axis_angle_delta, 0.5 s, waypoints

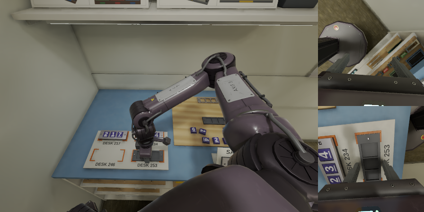R 364 -149 36, 0 0 -100, -81 59 0, 59. L 240 121 30, 7 10 -99, 99 7 7, 110. Base. Head -34 46. Camera 120 -46 641, 57 -39 -72, -57 -82 0

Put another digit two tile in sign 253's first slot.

right position: -0.7 -5.8 2.8; rotation: 0.31 0.95 0.01 0.1; gripper: 4.3
left position: 0.0 0.0 0.0
base: 0.0 0.0 0.0
